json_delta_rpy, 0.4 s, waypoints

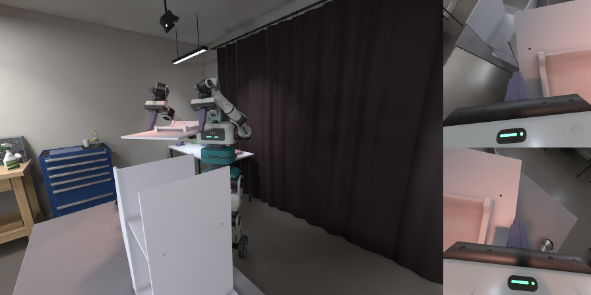R 650 -163 591, 49 -4 -87, 0 -100 5, 0. L 643 149 592, 49 7 -87, 5 -100 -5, 0. Base. Camera 1480 559 703, -92 -33 -22, -34 94 -3

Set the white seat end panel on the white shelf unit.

{"right": {"position": {"x": -4.0, "y": 24.4, "z": 4.1}, "rotation": {"roll": 2.9, "pitch": -0.4, "yaw": 2.7}}, "left": {"position": {"x": -2.3, "y": -22.1, "z": 5.1}, "rotation": {"roll": -2.7, "pitch": -0.9, "yaw": -2.6}}, "base": {"forward": -17.6, "left": -0.1, "turn_left": 1.6}}
